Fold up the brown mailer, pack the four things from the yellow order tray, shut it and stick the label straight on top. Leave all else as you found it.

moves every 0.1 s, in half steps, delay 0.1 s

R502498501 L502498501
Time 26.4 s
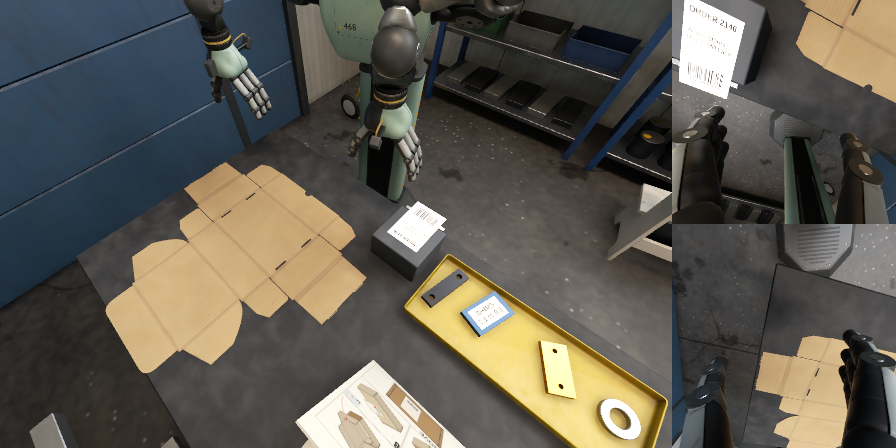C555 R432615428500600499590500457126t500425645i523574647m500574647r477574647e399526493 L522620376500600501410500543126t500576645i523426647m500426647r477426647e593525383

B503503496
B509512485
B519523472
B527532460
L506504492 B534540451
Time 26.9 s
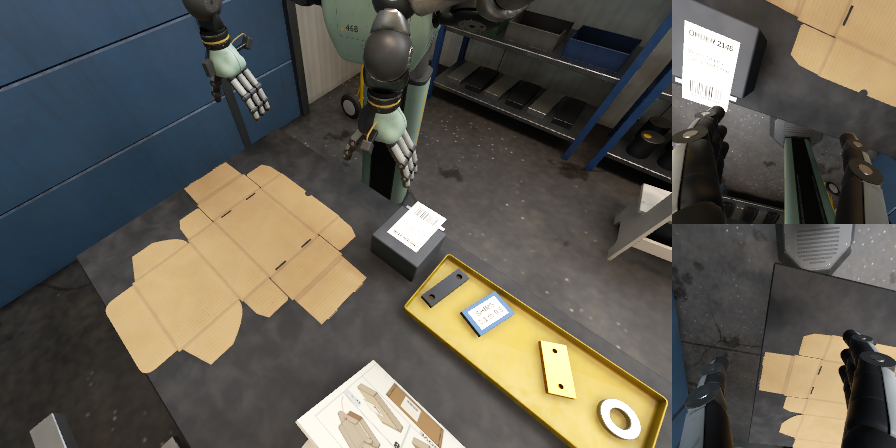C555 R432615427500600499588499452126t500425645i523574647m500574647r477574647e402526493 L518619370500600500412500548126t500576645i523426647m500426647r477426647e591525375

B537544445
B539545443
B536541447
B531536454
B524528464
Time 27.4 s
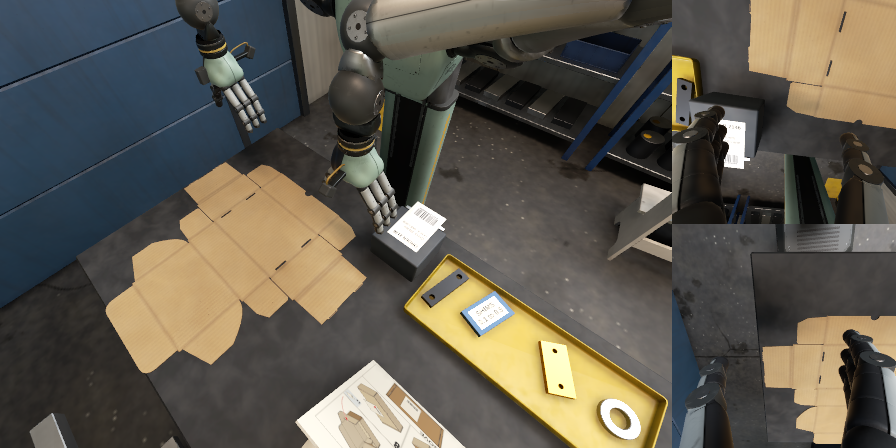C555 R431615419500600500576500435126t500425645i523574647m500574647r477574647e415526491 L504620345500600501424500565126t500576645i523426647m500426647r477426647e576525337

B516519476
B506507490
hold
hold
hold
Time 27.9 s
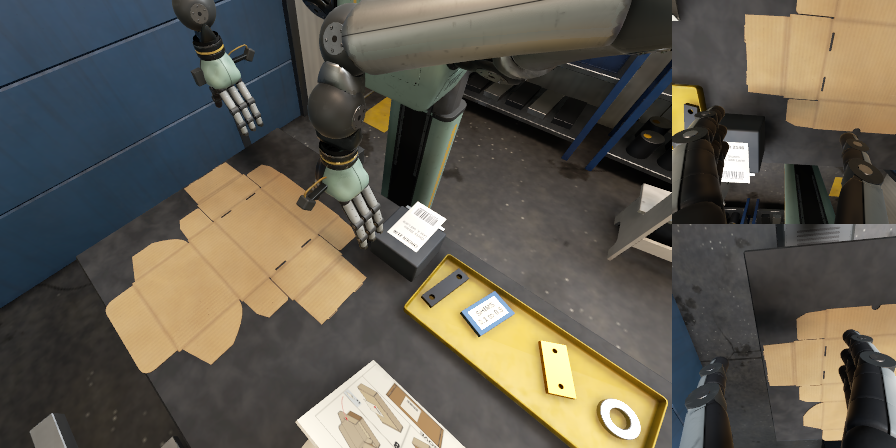C555 R430615418500600499572500431126t500425645i523574647m500574647r477574647e419526490 L499620341500600501428500569126t500576645i523426647m500426647r477426647e569525324

hold
hold
hold
hold
hold
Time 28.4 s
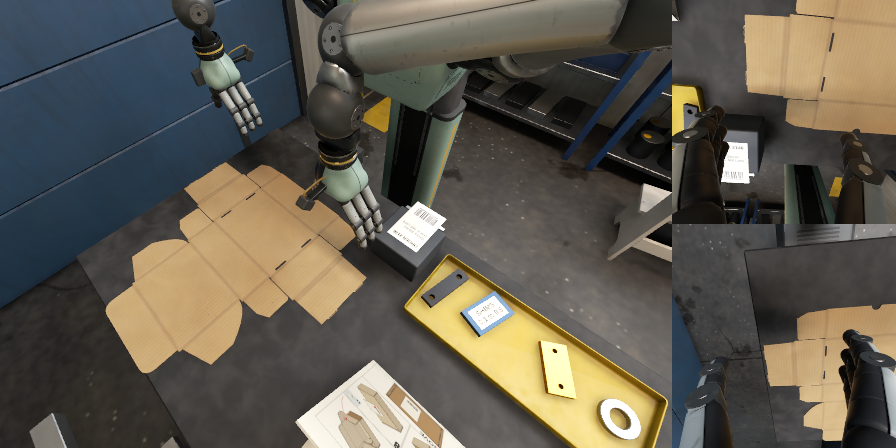C555 R430615418500600500572500431126t500425645i523574647m500574647r477574647e419526490 L499620340500600501428500569126t500576645i523426647m500426647r477426647e568525324

hold
R504500491498456499500t500501500i500499500m500499500r500499500 L450508510
R507504480497412498500t500505500i500495500m500495500r500495500 L400520519
R507508478497398498500t500508500i500492500m500492500r500492500e502492481 L385540526
R507508480494400498500t500510500i500490500m500490500r500490500e505490484 L395556526
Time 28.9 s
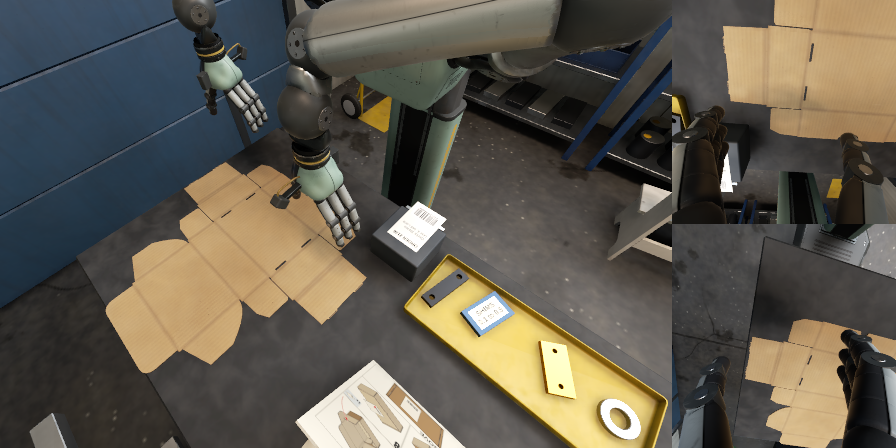C555 R431616415501600498594498467124t500428645i523570647m500570647r477570647e419526488 L485623343501600501428500569126t500576645i523426647m500426647r477426647e557526326

R512508481493398500500t500510499i500490499m500490499r500490499e501496486 L412574526
R513512482493396500500t500508499i500490499m500490499r500490499e498500483 L432582524498500503500
R515516484493396500500t500507500i500490500m500490500r500490500e491512483 L464558515
R513518482492398501500t500506500i500490500m500490500r500490500e485522484
R515522484490398503500t500507500i500494500m500494500r500494500e491518483 L503500500
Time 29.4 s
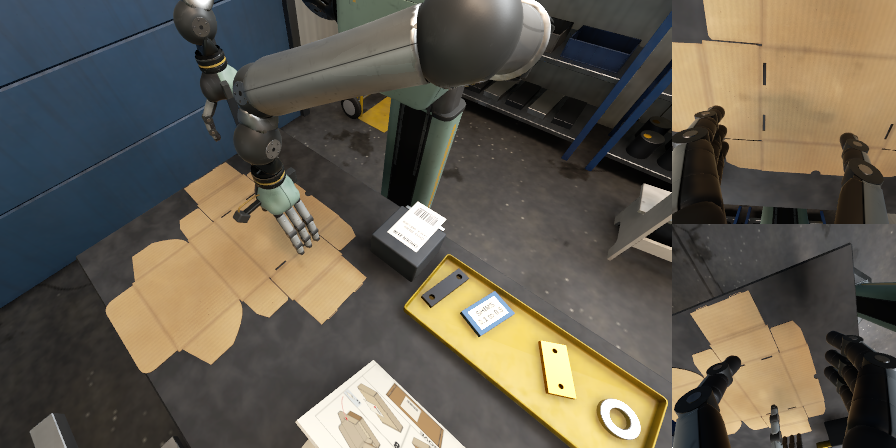C555 R433620410505600495580499560095t500441645i523554647m500554647r477554647e419526484 L466640349501600500428500569126t500576645i523426647m500426647r477426647e533537332

R515524486490398503500t500508500i500495500m500495500r500495500e488522483
R517528488490396503500t500502500i500499500m500499500r500499500e485528484
R514532488490398503500t500505500i500494500m500494500r500494500
R516536489489396504500t500499499i500499500m500499500r500499500
R516536489486398505500t500502499
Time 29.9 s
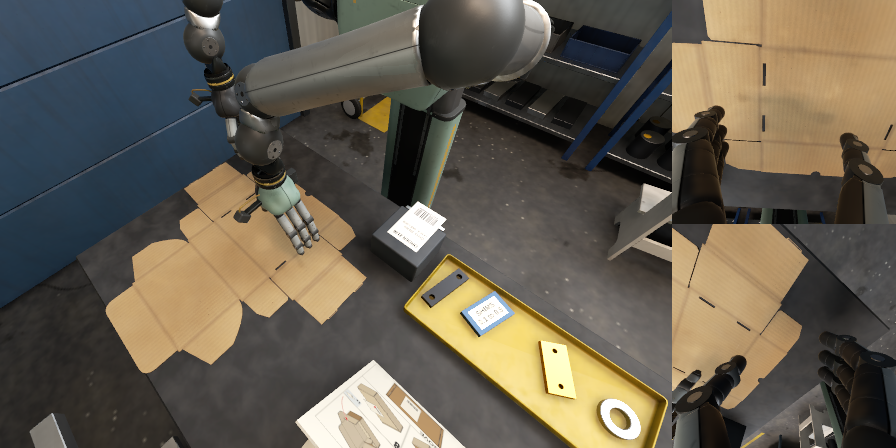C555 R437628406508599493495508600081t500447645i523546646m500546646r477546646e415532480 L466640349500600500428500569126t500576645i523426647m500426647r477426647e533537332

R516540492486398505500t500503500i500499500m500499500r500499500e484534485
R516540495488404506500t500504500i500501500m500501500r500501500e485532484
R511524496492442504500
R506506499
hold
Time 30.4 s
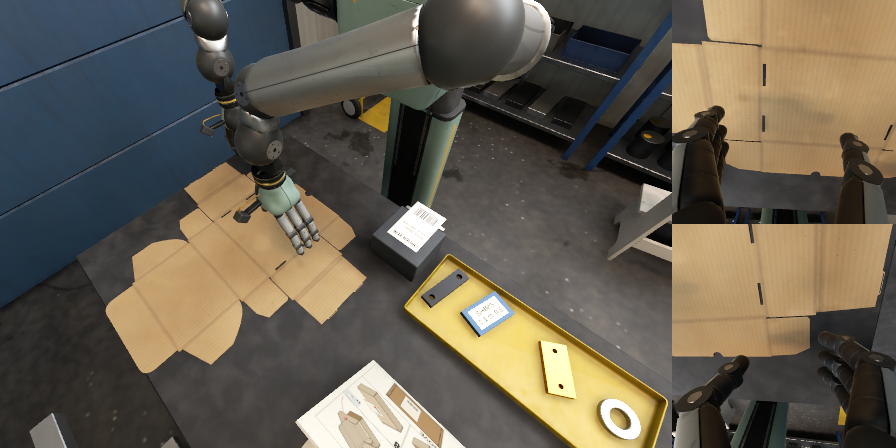C555 R440637404510599490428514568079t500450645i523547647m500547647r477547647e413538477 L466640349500600500428500569126t500576645i523426647m500426647r477426647e533537332

hold
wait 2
R503498500 L503498500
R504496501 L506496499
hold
hold
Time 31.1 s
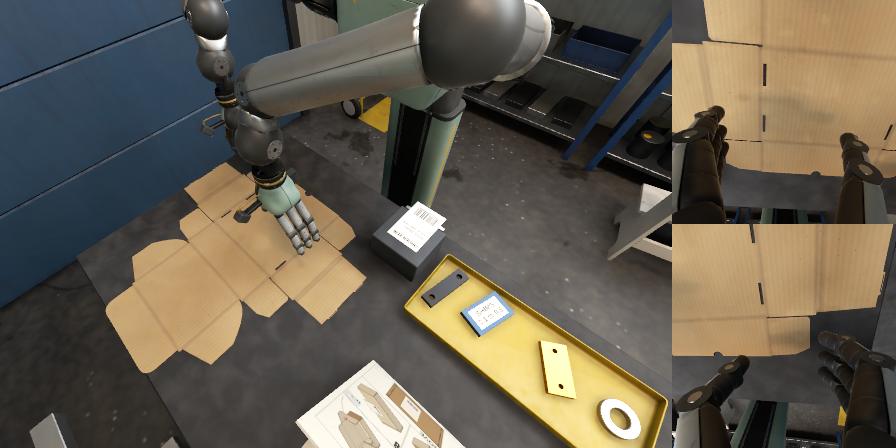C555 R440637404510599490429514569079t500451645i523547647m500547647r477547647e413537477 L466640349500600500428500569126t500576645i523426647m500426647r477426647e533537332

hold
R504522498 L503526500
R504544495 L503552500
R502550497 L503556500
R501542498 L503544500
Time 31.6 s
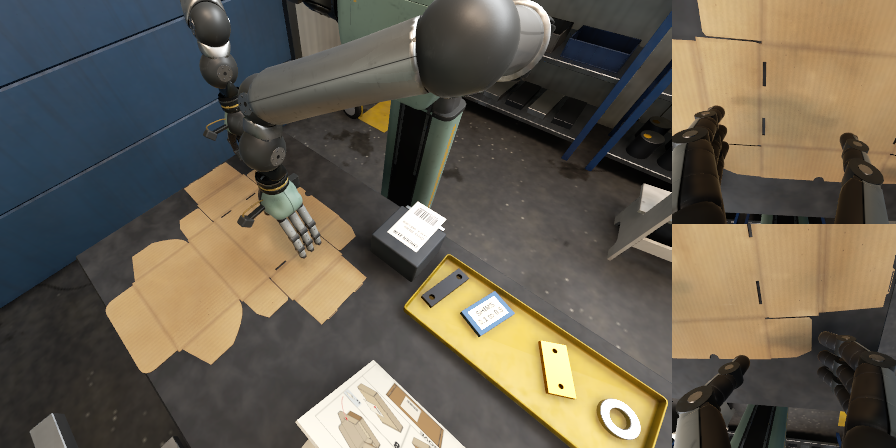C555 R440642404510599490428514569079t500451645i523547647m500547647r477547647e412540475 L467645349500600500428500569126t500576645i523426647m500426647r477426647e532540331

R503534502 L504532501
R505526504 L503522502
R504520501e492526494 L503516502
R503514500e492528497 L503514500
R502508501 L503508500
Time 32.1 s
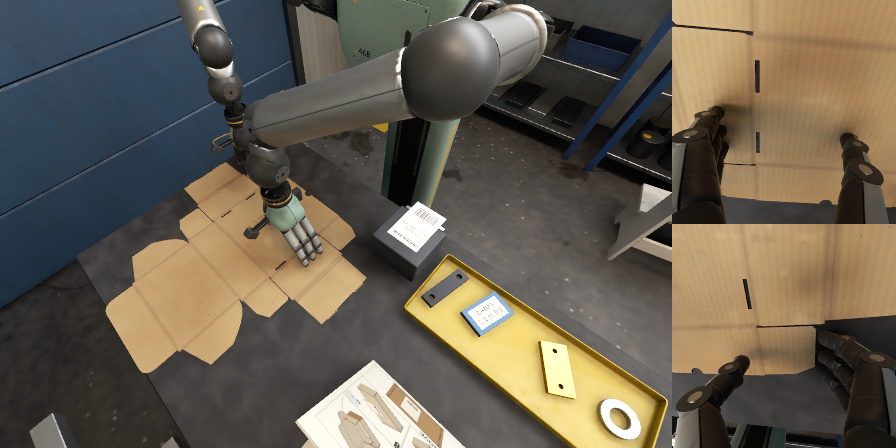C555 R440651404510599490428514568079t500451645i523547647m500547647r477547647e410546472 L467654349500600500428500569126t500576645i523426647m500426647r477426647e530545330

hold
hold
R501506498 L503512500
R500510500 L503516500
Lr500501501
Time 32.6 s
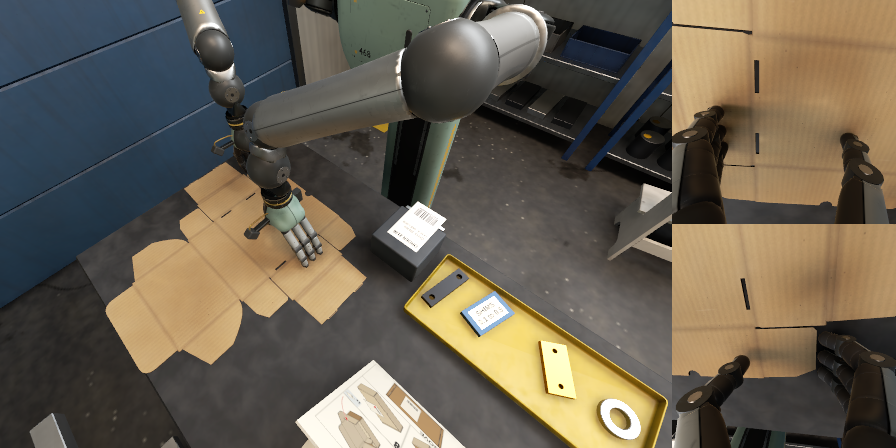C555 R440652404509599490428513569079t500451645i523547646m500547646r477547646e409548472 L466654349500600500428500569126t500576645i523425646m500425646r477425646e530546330

Li500501501m500502501r500502501
hold
Ri500501501m500501501r500501501 Li500502501
R504508498 Lt500499501
R512506491 Lr500503501
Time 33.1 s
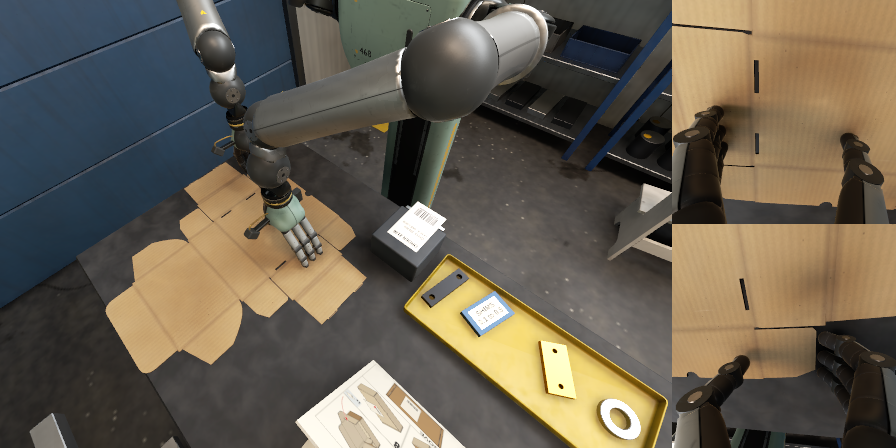C555 R440652404508599491428512569078t500451645i523547646m500547646r477547646e409548471 L466654349500600500428500569126t500576645i523425647m500425646r477425646e529546330

R521506483 L503516500m500502501
R523506480 Li500502500
R521506483
R516504485i500495500m500495500r500495500 Lm500503501
R513502490i500493500m500493500r500493500 Lt500499500
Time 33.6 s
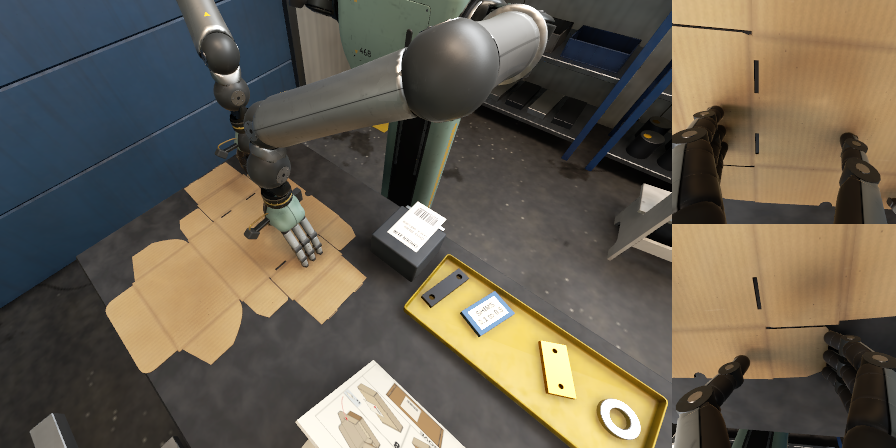C555 R443652401508599492428511569084t500451645i523553647m500553647r477553647e410547466 L466654349500600500428500569126t500576645i523425646m500425646r477425646e530546330

R512500491i500491500m500491500r500491500 Li500503501
R510496493i500489501m500489501r500489501 Lr500504502
R509492492i500488501m500488501r500488501 Li500503502m500504502
R509484492i500487501m500487501r500487501 L504516501r500505502
R510474490i500487500m500487500r500487500 Lm500505502r500506502
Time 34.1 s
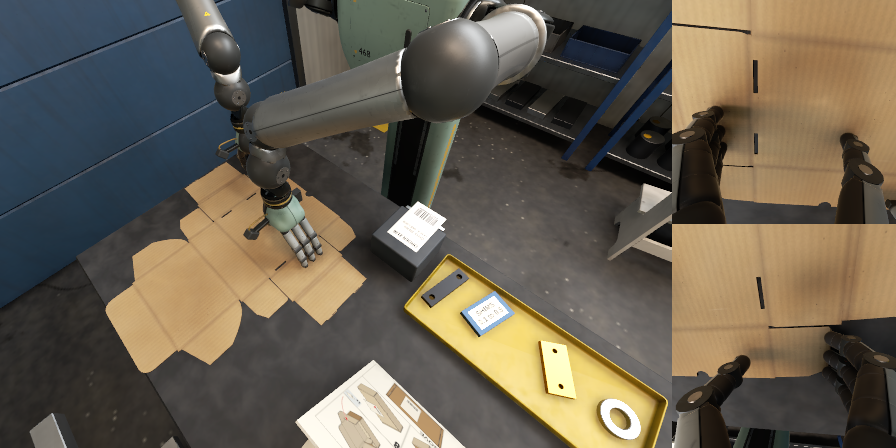C555 R444652401508599492429512569084t500451645i523553646m500553646r477553646e410547466 L466654348500600500428500570126t500576645i523425646m500424646r477424646e530546330

R512468487i500487500m500487500r500487500 Li500504502
R519460482i500487500m500487500r500487500 Lm500506502
R521456483i500497500m500498500r500498500 Lr500507503
R524456478495500494500i500505500m500505500r500505500
R529460472491500488500i500507500m500507500r500507500e504486505 Lt500498501i500504501m500505502
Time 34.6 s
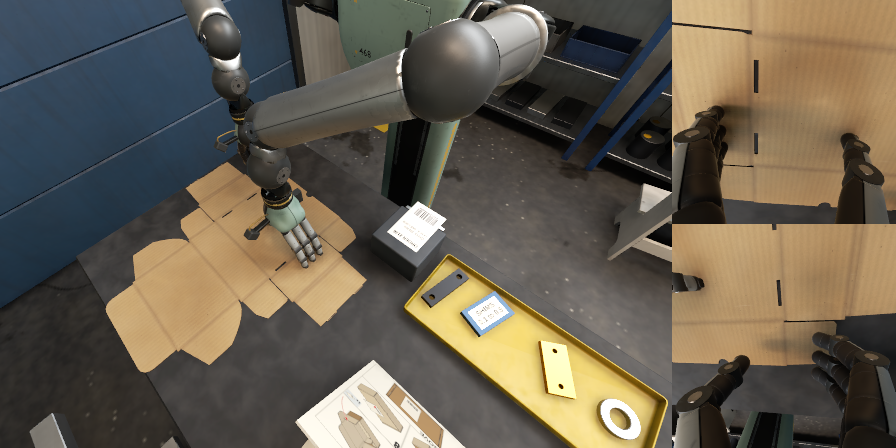C555 R447643397509599490428514569072t500451645i523540647m500540647r477540647e412543466 L467654348500600499428500570126t500577644i523426647m500425646r477425646e530546330

R534468468486500485500r500505500 Lm500505502
R538478466482500481500 Lt500497501
R539490465481500478500
R535506467481500478500i500501500
R529522472480500480500 Lt500497502r500507502
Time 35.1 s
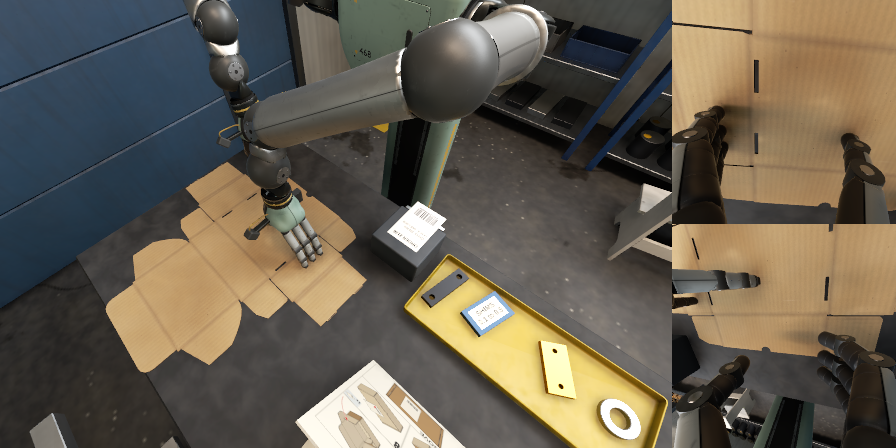C555 R457635388524594477432533565078t500451645i523547647m500547647r477547647e411544470 L467654348500600499428500570126t500577644i523426647m500426646r477425646e529546330

R522534481480500480500 Lm500506502
R514540488487500488500 Lt500496502
R510540493
R506528495498500499500
R504516498 Lr500507503
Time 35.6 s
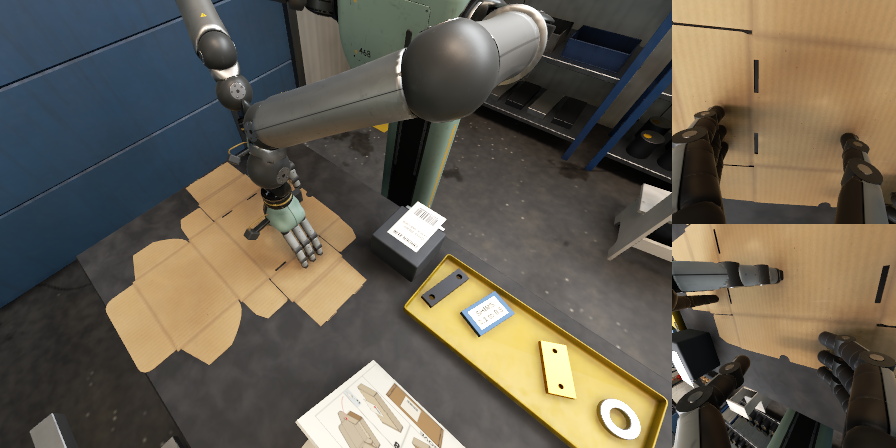C555 R462644383536587466437550560078t500451645i523547647m500547647r477547647e407556472 L467654348500600499428500570126t500576645i523426646m500426646r477426646e530546330

R500506500 Lt500496502
R499496502
R496470505503500502500e506474499
R490446510507500508500e510454500
R479448521515500516500e514442495 Lt500495502r500508503
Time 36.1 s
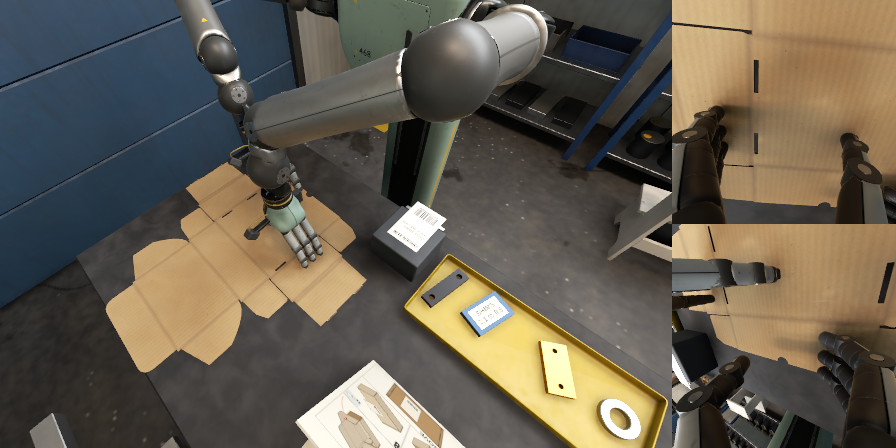C555 R462643383536587466437549560078t500451645i523547647m500547647r477547647e408555472 L467654348500600500428500570126t500576645i523426646m500426646r477425646e530546330

R467460533520500523500
R457476540521500521500
R444490540518500519500 Lm500506503
R427504510515500516500
R413510472516500515500
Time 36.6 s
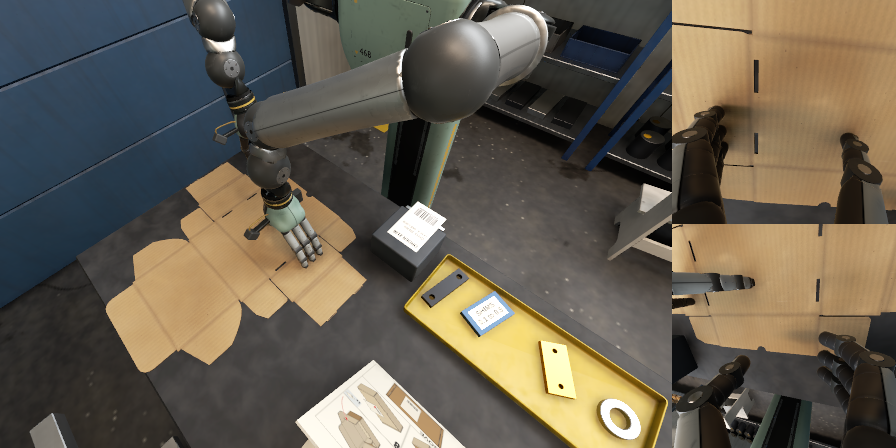C555 R453634391521595479431530566078t500451645i523547647m500547647r477547647e411543472 L467654348500600500428500570126t500576645i523426646m500426646r477425646e530546330

R406516451513500512500e515486434 Li500503502m500507502
R407518447510500510500e514494438 Lr500509503
R410518447e510508444
R408522445
R411524445
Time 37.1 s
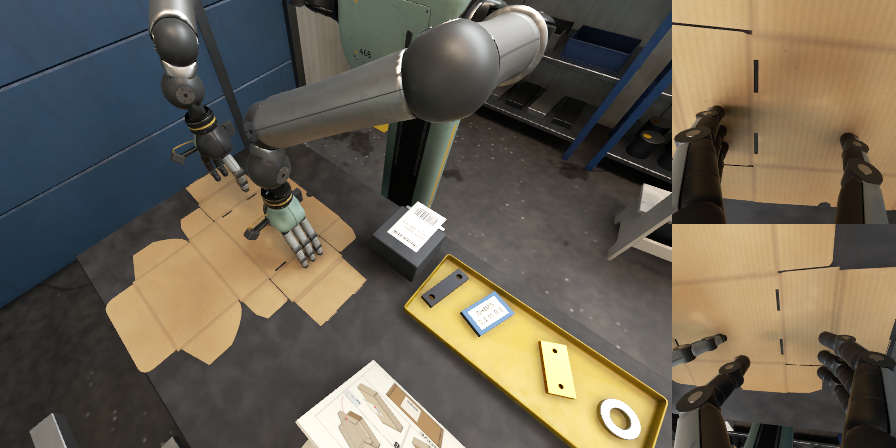C555 R426639381511599491429514569078t500451645i523547647m500547647r477547647e414541458 L467654348500600499428500570126t500576645i523426647m500426647r477426647e530546330

R415526443
R421528435
R431532435 Lt500495501
R460520460 Li500503500
R488506486
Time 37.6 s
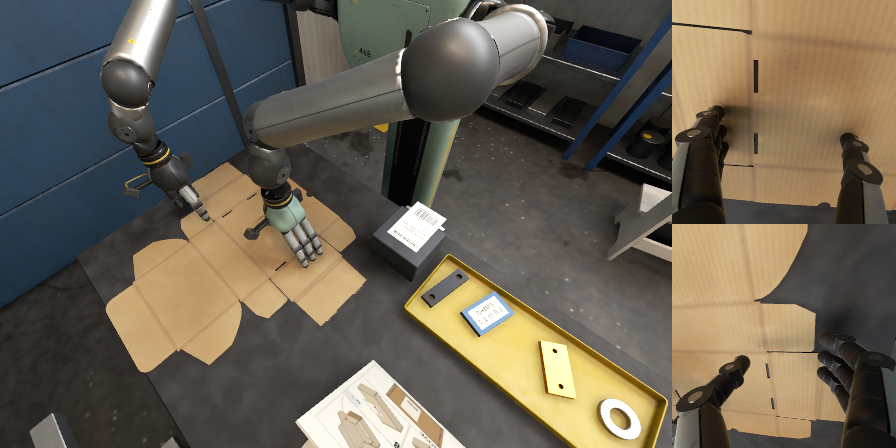C555 R405645367511599491429515569078t500451645i523547647m500547647r477547647e418549440 L467654348500600499428500570126t500576645i523426647m500426647r477426646e530545330

hold
R502498501499500502500 Li500503501
R500502500 Lt500494503
R498514496
R495524494500502500500
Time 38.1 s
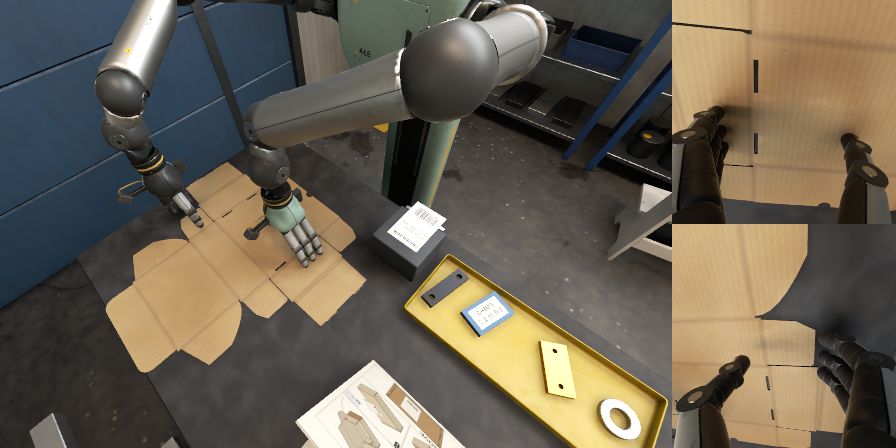C555 R402647363510599490428514568078t500451645i523547647m500547647r477547647e419550438 L467654348500600499428500570126t500576644i523426646m500426646r477426646e529546330

R498528493 Lt500494503
R505524494
R512516491
R518510486500500500500 Lt500494503i500503502
R521510483 Lm500506503
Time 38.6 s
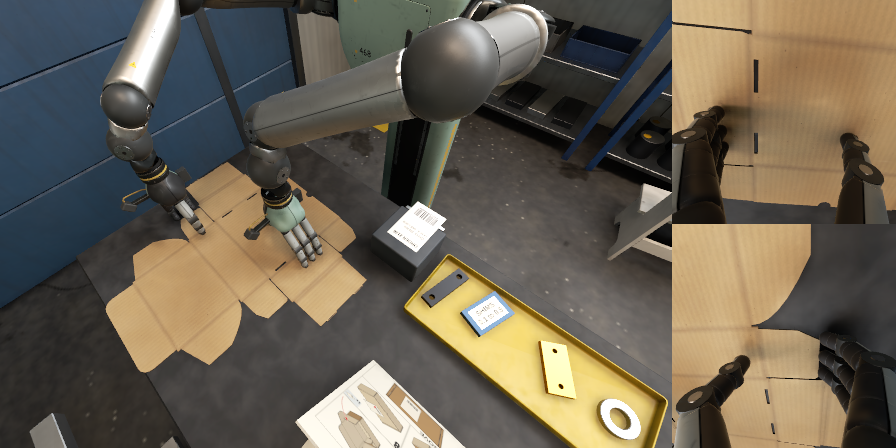C555 R402652361509599490429513569079t500451645i523549646m500548646r477548647e420553435 L467654348500600499428500570126t500576645i523426646m500426647r477426646e530546330

R519510485 Lr500509504
R517510488i500497500r500495500
Rm500492501r500492501
Ri500493500m500491501r500491501
Ri500492500m500490501r500490501 Lm500506502
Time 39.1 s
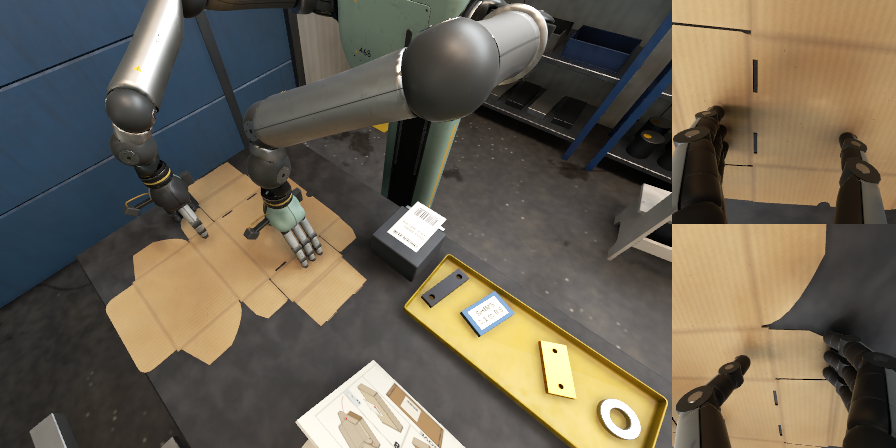C555 R404652359508599492429511570084t500451645i523552646m500553646r477553646e422553432 L466654348499600499428500570126t500575646i523426647m500426647r477426647e530546330

Ri500491501m500489501r500489501 Lt500495502r500510503
Ri500491501m500488501r500488501
Ri500490500m500487501r500487501
Ri500490500m500486501r500486501 Lm500506502
Ri500489500m500486501r500486501 Lt500495501r500510503
R513508492m500486501r500486501 Li500504501
R514506491i500489500m500485501r500485501 Lt500496501
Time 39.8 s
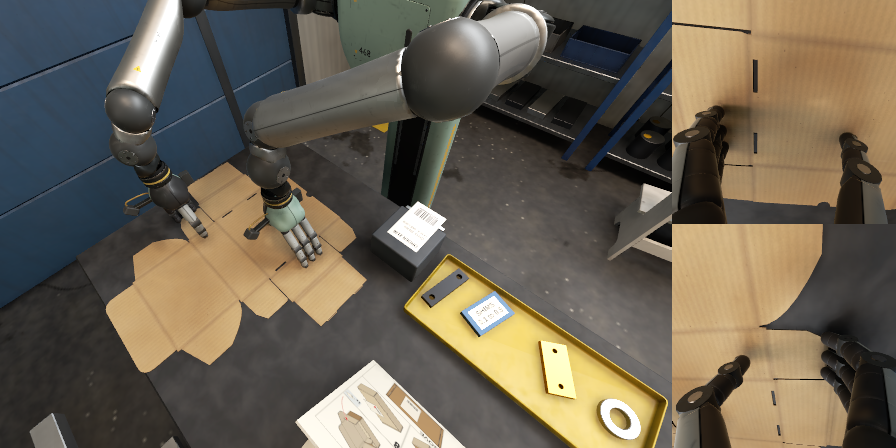C555 R403652360507599492429511570082t500451645i523549647m500551646r477551646e422553432 L466654348500600499428500570126t500575645i523426647m500426647r477426647e530546330

R514504491 Lm500507502r500510503
R516500489m500485501r500485500
R517496491i500490500r500485500
R517492491m500486500
R517484491m500485500 Lt500496502
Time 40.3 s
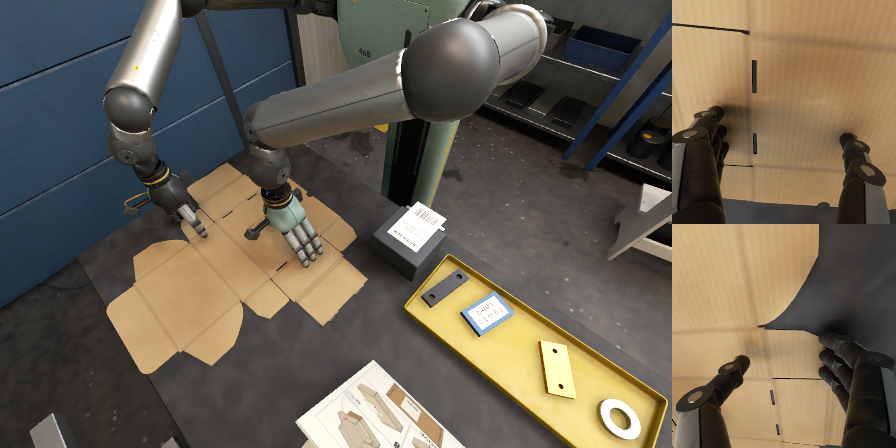C555 R403652359508599492429512569080t500451645i523547647m500548647r477549647e421553432 L467654348500600500428500569126t500575645i523426646m500426646r477426646e530546330

R520474490
R522468487i500491499r500485499 Lm500506502
R529462482i500492499 Lr500509503
R531460479m500485499
R528478483 Lt500497502
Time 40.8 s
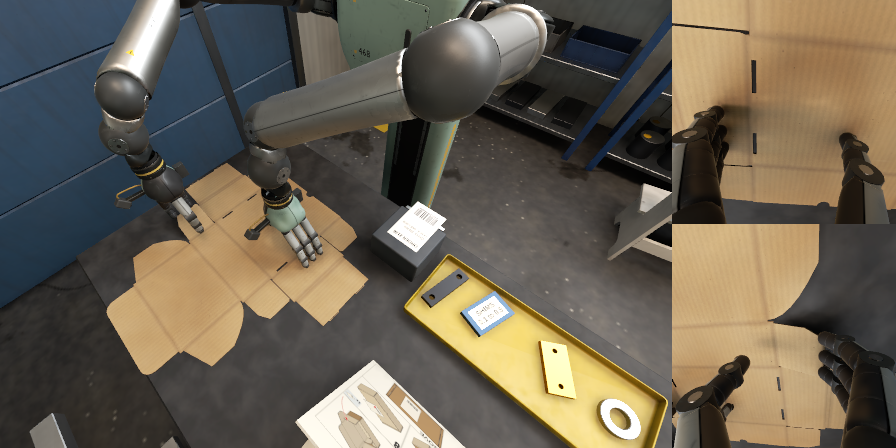C555 R404643358508599491429512569079t500451645i523546647m500548647r477548647e422549433 L467654348500600500428500569126t500575645i523426646m500426646r477426646e530546330

R520498490m500486499
Ri500495500
Ri500496500
R521504489495500494500i500497500m500488500r500488500
R539488475491500488500 Lt500498501
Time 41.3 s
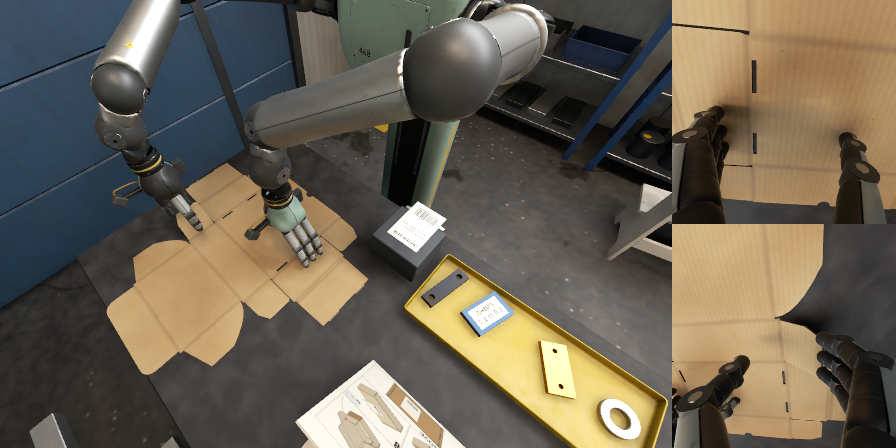C555 R405641357508599491429512569077t500451645i523544646m500546646r477546646e424547432 L467654348500600500428500569126t500575646i523426646m500426646r477426646e530546330

R556478460488498483500i500498500m500488500r500488500 Lm500505502
R562482454483498479500m500487500 Lt500498500
R562496454477500475500i500503500 Lt500499500
R552518462476500472500i500504500 Lr500508504
R539528472479502471500i500509501m500499501r500499501
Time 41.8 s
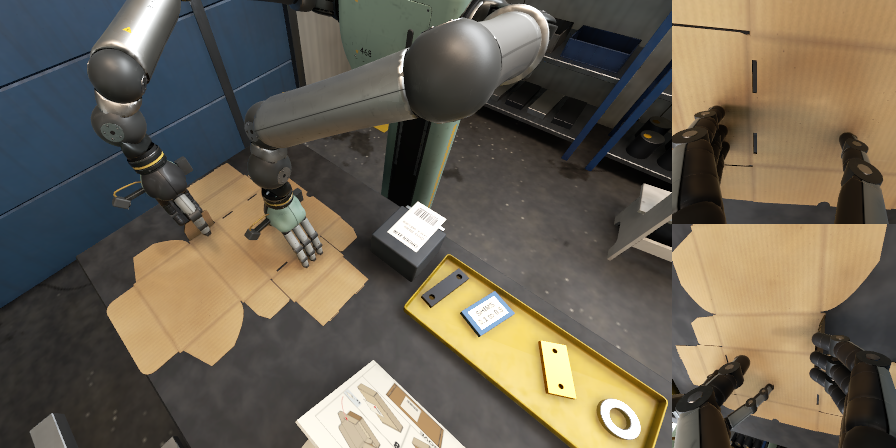C555 R416633347518597481429526566069t500451645i523540646m500538646r477537646e423546433 L467654348500600500428500569126t500575645i523426647m500427647r477427647e530546330

R529534482478502473500i500511501m500504501r500504501 Lm500504502r500507503
R523542490480502477500i500512501m500507501r500508501
R515546496i500512500m500509500r500510500 Lm500503502r500507502
R510538493495502494500i500501500m500509500r500509500
R508526493 Lr500507502
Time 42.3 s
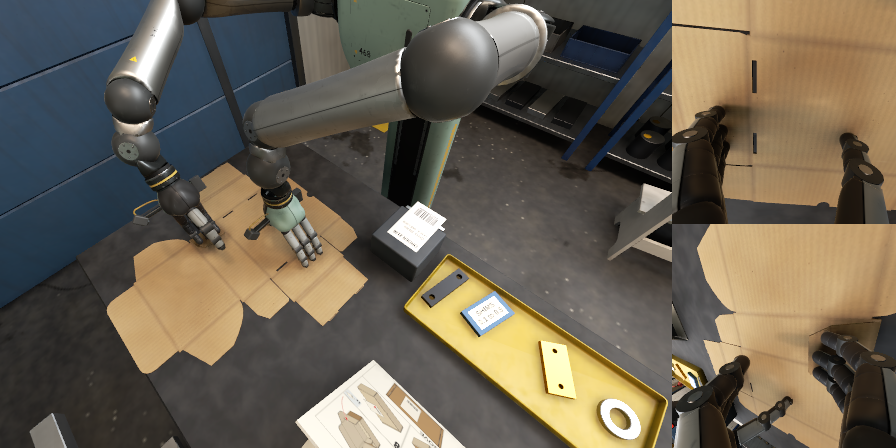C555 R424643341535587466437549560073t500451645i523550647m500542647r477543647e417559438 L467654348500600500428500569126t500575645i523427647m500427647r477427647e530546330

R502514497i500497500m500504500 Lm500504501
Li500502501m500503501r500506502
R502498501500500500500
R498472509503500502500 Lt500499501m500503501
R492446517510500507500m500501499
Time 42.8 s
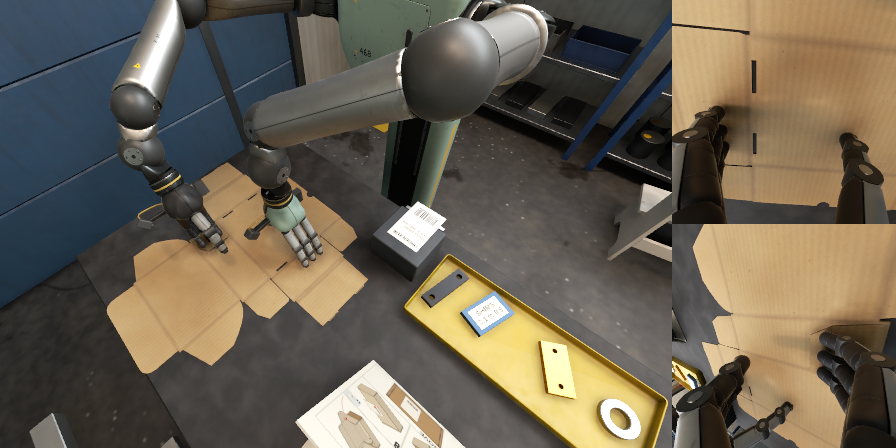C555 R424645341535587465437549560078t500451645i523548646m500546647r477547647e417561438 L467654348500600500428500569126t500575645i523426647m500426647r477427647e530546330

R479446527515500516500 Lr500506502
R468462536520498523500 Lt500499500
R455480543520500520500 Lm500503500
R459492554519500517500 Li500502501
R492504577518500516500 Lr500505502
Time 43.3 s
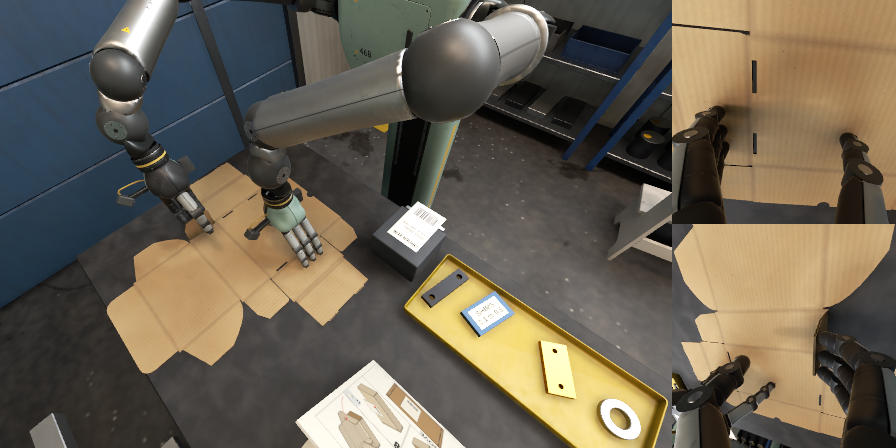C555 R415634351520596480431529566078t500451645i523547646m500547646r477547647e420548437 L467654348500600500428500569126t500576645i523426647m500427647r477427647e530546330

R527510593514500515500 Lm500502501
R542514600510500513500 Li500502501
R548518599507500508500
R547520594505498504500
R548522592
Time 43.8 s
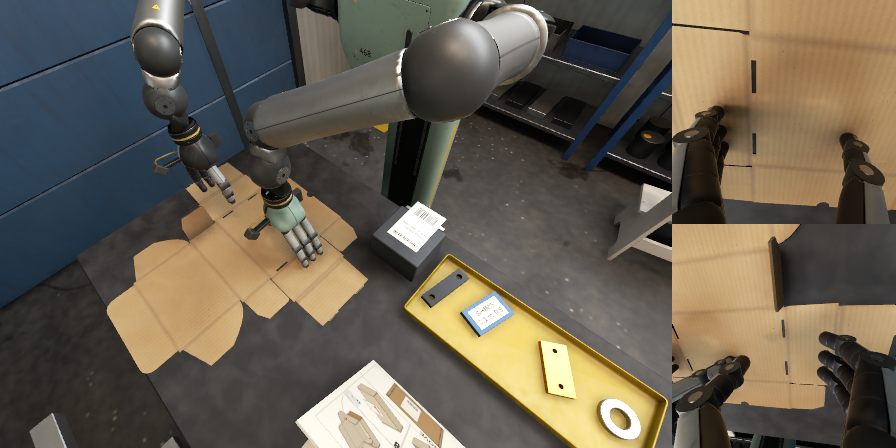C555 R422638374510599489429515569078t500451645i523547646m500547646r477547647e415543453 L467654348500600500428500569126t500575645i523426647m500426646r477426647e530546330

R552522590501500498500
R555526590 Lm500503502
R558530582
R556530568 Lt500500501
R533516535
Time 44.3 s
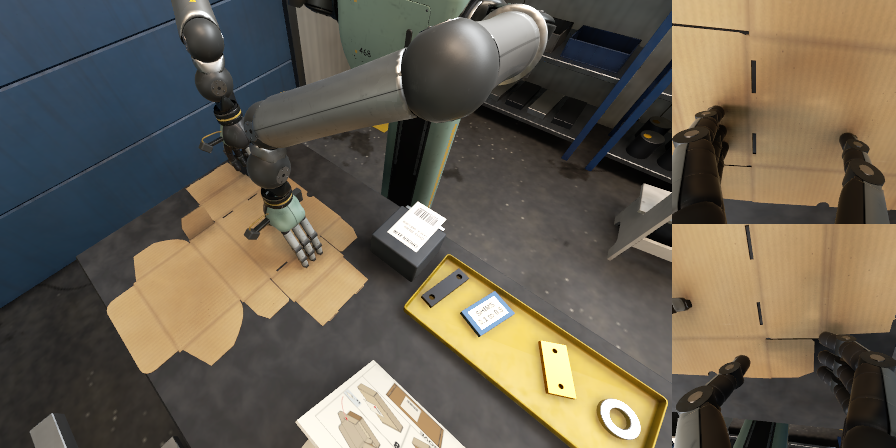C555 R437645398510599490429514568078t500451645i523547646m500547646r477547647e409547471 L467654348500600500428500569126t500575645i523426647m500426647r477426647e530546330

hold
hold
hold
Lt500500499
hold
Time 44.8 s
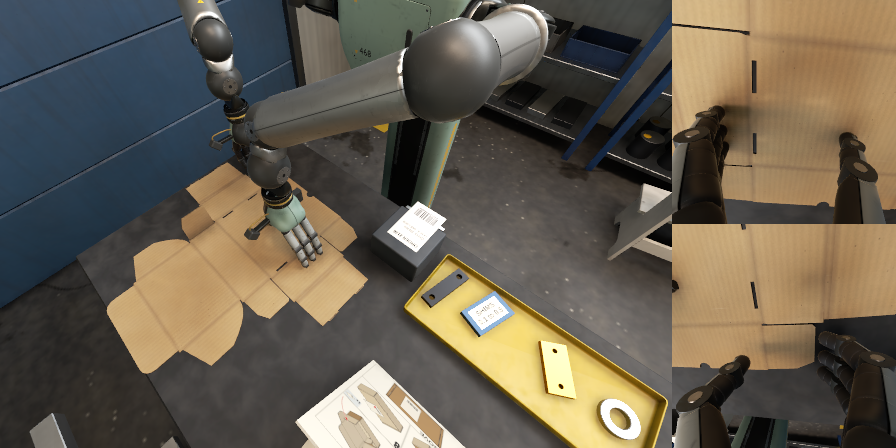C555 R441647403510599490429514569078t500451645i523547646m500547646r477547647e409549474 L467654348500600500428500569126t500575646i523426647m500426647r477426647e530546330

R498500499 Li500502500m500502500
R498502499
hold
hold
R502512501e501498496 Li500502501
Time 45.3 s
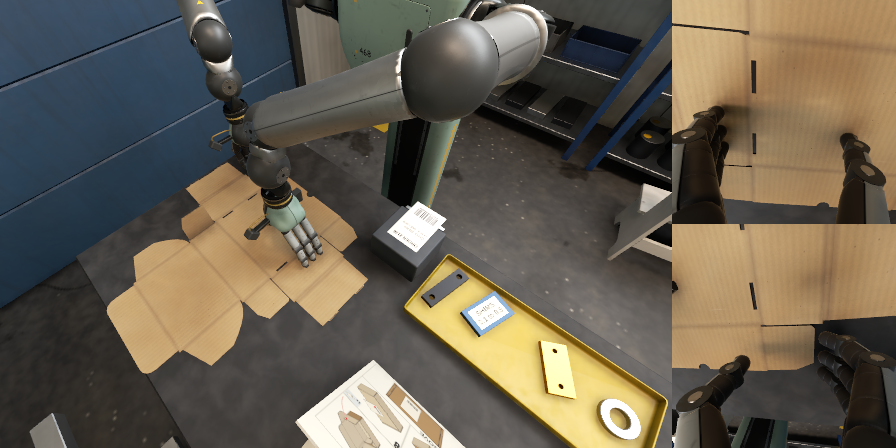C555 R441647403510599490429514569078t500451645i523547646m500547646r477547647e409549474 L467654348500600500428500569126t500576644i523426646m500426646r477426647e530546330

R500524503500502500500
R500526497 Lm500503501
R504524491
R511516486
R516510485
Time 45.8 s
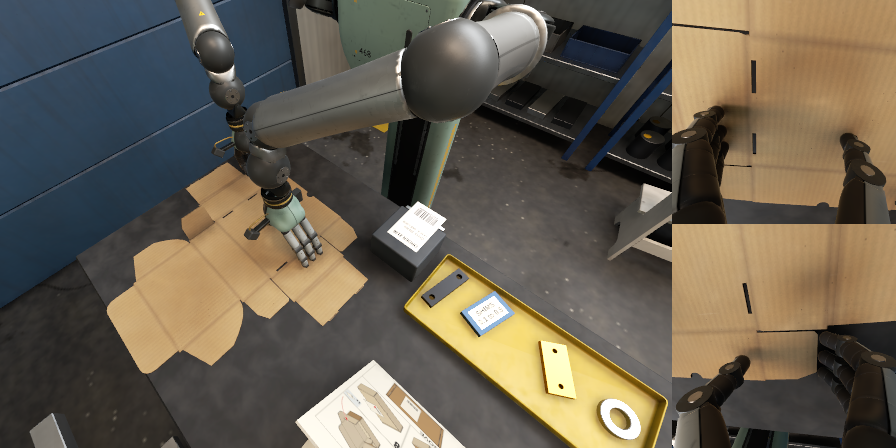C555 R441652402509599491429513569078t500451645i523549646m500547646r477549646e409550471 L467654348500600500428500569126t500576644i523426646m500426646r477426647e530546330

R518510483 Lt500500501m500502502
R518510483i500497501m500499501r500495501
R515508486r500493501 Lm500503502
Ri500492501m500494501r500491500 Li500502502
R508508493i500491501m500492501r500490500 Lm500503501
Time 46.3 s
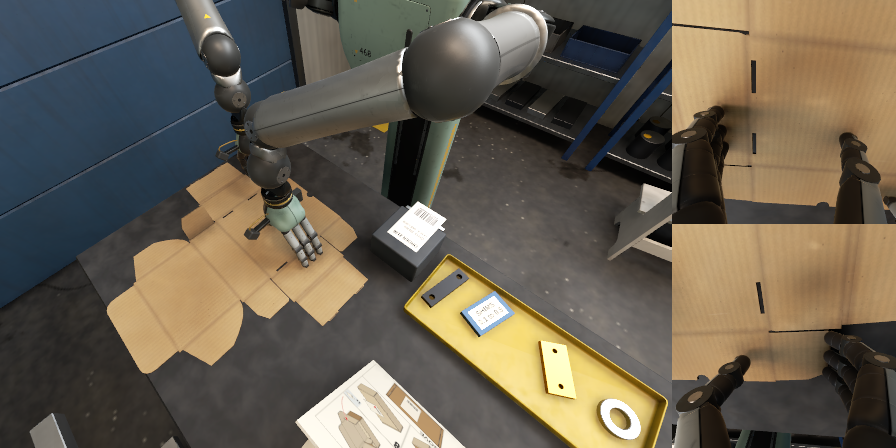C555 R444652399508599492429511570084t500451645i523553646m500553646r477553646e410550465 L467654348500600500428500569126t500575645i523426646m500426647r477426647e530546330

R508504493i500490501m500491501r500489501
R508500493i500489501m500490501r500488501 Li500503501
R508498493i500488501m500489501r500487501
R509492492i500487501m500488501r500486500 Lt500501499
R513486490m500488501r500486500
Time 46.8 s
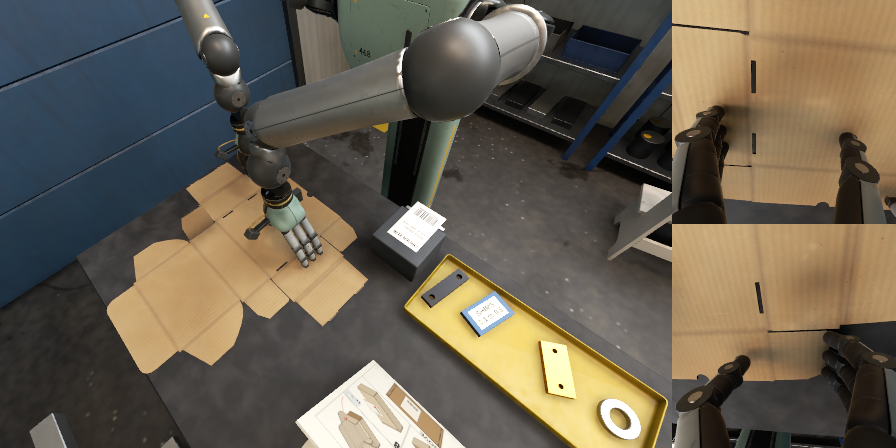C555 R444652400508599492429512570082t500451645i523551647m500552646r477552647e410550466 L467654348500600500428500569126t500575646i523426647m500426647r477426647e530546330

R512476487i500487500m500488501r500486500 Li500503501
R512468487i500487500m500488500r500486500 Lm500504501
R519460482i500486500m500487500 Li500504501
R523458477497498498500r500486499 Lt500501499
R520472480i500486499r500485499 Lm500505501
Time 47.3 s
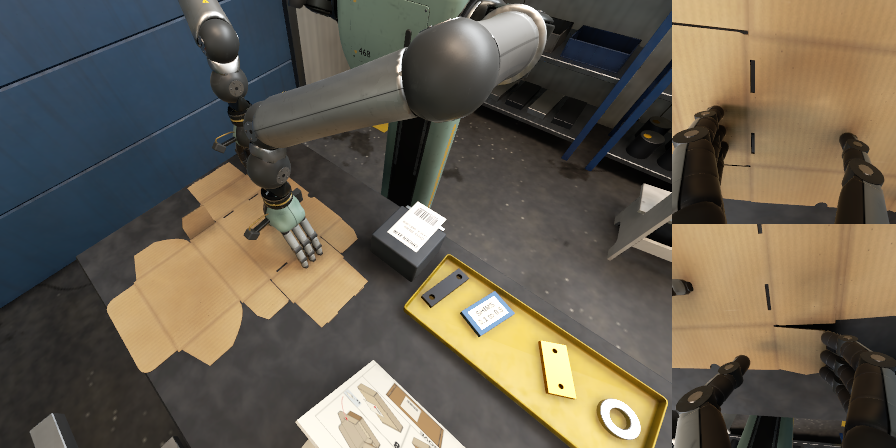C555 R445644398509599491429512570081t500451645i523550647m500550647r477550647e410547467 L467654348500600500428500570126t500575645i523425646m500425646r477426646e530546330

R514490485i500486499m500487499 Lt500502499
Ri500486499
Rm500488500r500487500 Lt500501500i500504501m500504502
Rm500489500 Li500505501r500507502
R514502485t500499500i500490500m500491500r500490500 Lt500497501m500506501r500506501
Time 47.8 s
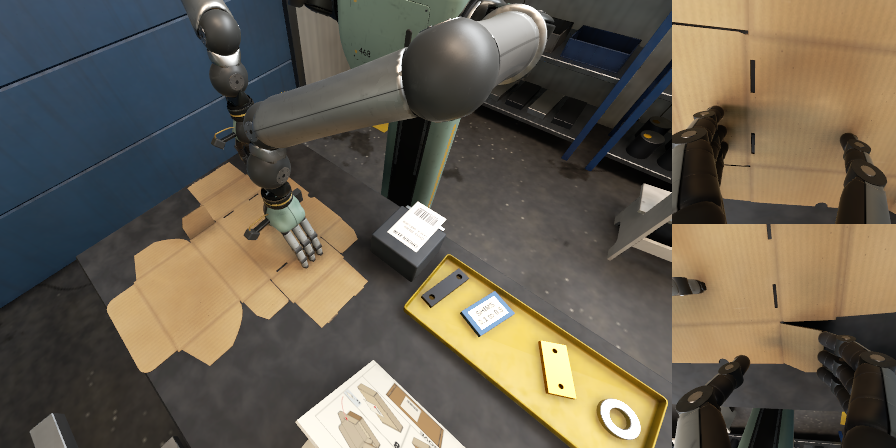C555 R446641398508599492429511570078t500451645i523547646m500547646r477546646e411544465 L467654348500600500428500570126t500576644i523426646m500426646r477425646e530546330

R529488475492500491500t500495500i500494501m500495501r500494501 Lt500494501i500506501m500508501r500507501
R545476464485500486500t500492500i500499502m500500502r500499502 Lt500490501i500508501m500510501r500509501
R553476457480500480500t500489500i500502502m500503502r500502502e494512515 Lt500487501i500512501m500513501r500513501
R552486454477500475500t500487500i500505502m500506502r500505502e488520526 Lt500487501i500514501m500515501r500515501
R542492461475500476500t500488500i500516500m500515500r500516500 Lt500486502i500515502m500516502r500516502
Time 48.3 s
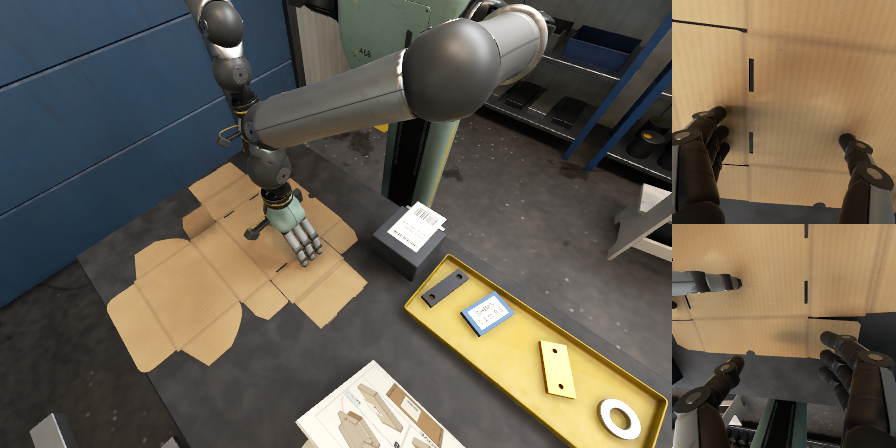C555 R455636390517597483431523569091t500442645i523550648m500551648r477550648e412544465 L467654348500600500428500570125t500573643i523430645m500430645r477429645e530546330

R537504468477500477500t500490500i500517498m500517498r500517498 Lt500485502i500516501m500516502r500516502
R529520475479500479500t500488500i500514499m500516498r500514499 Li500515501m500516502r500516502
R520534480480500480500t500492500i500511499r500511499 Lt500487502i500515501m500515501r500516501
R515540486488500486500t500495500i500506499r500507499 Lt500487502i500508501r500514501
R510540490495500494500t500498500 Lt500487501i500508501m500508501r500508501
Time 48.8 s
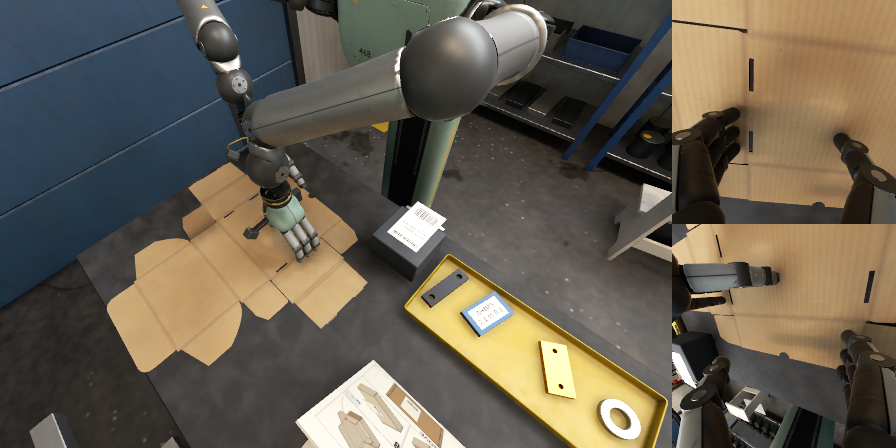C555 R463641382534588466438548562126t500426645i523573647m500573647r477572647e408554471 L466654348500600499428501569106t500567643i523444646m500443645r477442645e529546330

R506528495 Lt500486501m500508501r500508501
R504516498t500499500 Lt500486501m500508501r500509501
R503516500498500499500 Lt500486501i500507501
R502510501i500501500 Li500507501
R498486506501500498500 Lt500494501
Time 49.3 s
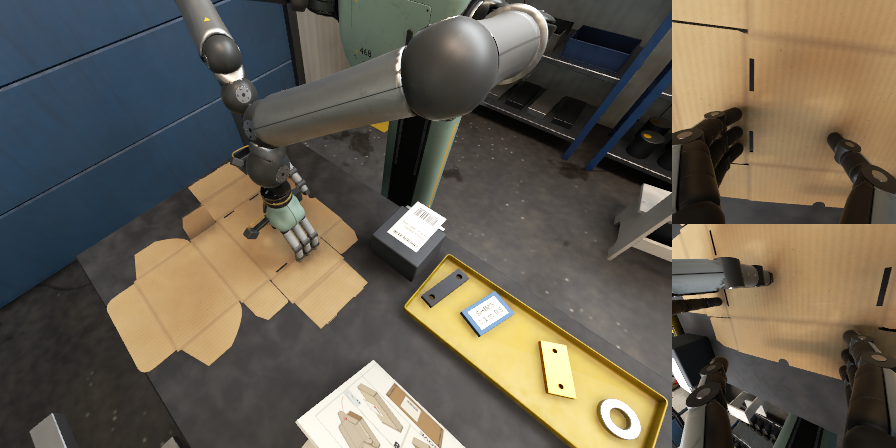C555 R464645381533588465438548562126t500424645i523573646m500574647r477574646e407558469 L466654348500600499428501569096t500559644i523445646m500445645r477444645e529546330

R492458511505500504500 L506516502t500494501
R481448521512500511500e510448503 L510490503t500493501
R470458533520500520500 L520464503503500502500
R460474543520500520500 L538450503505500506500t500495501
R453486542517500518500 L555456507505500506500e562472474
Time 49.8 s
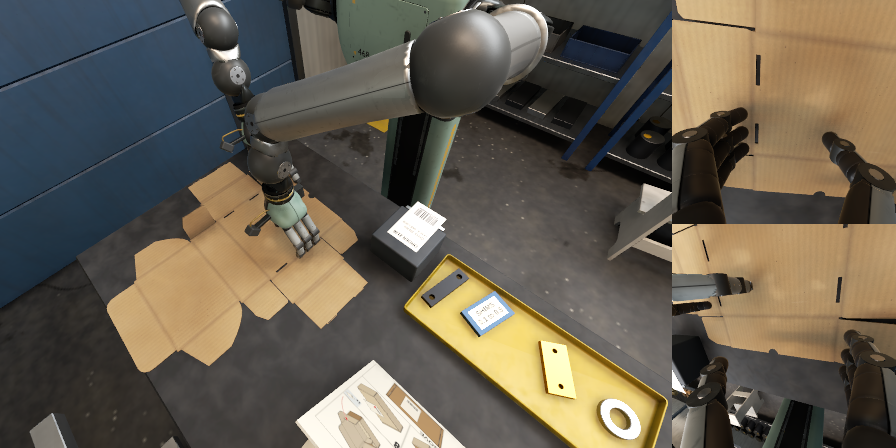C555 R457636387524594476434534566126t500424645i523575646m500574647r477574646e409548469 L469649348499600501428499570084t500553644i523451647m500451646r477452646e532543329

R444498505514500515500 L568468506506502505500t500497500i500501500e572478472
R439508458513500512500 L574480506508502506500t500501500m500501500r500501500e581488469
R444520435515500514500 L576490502510502507500t500490500i500506500m500507500r500506500
R458532433517500518500 L573496503508502506500t500499500i500501500m500501500r500500501
R475550443519498522500 L566506505506500505500t500499500i500499500m500499500r500499500
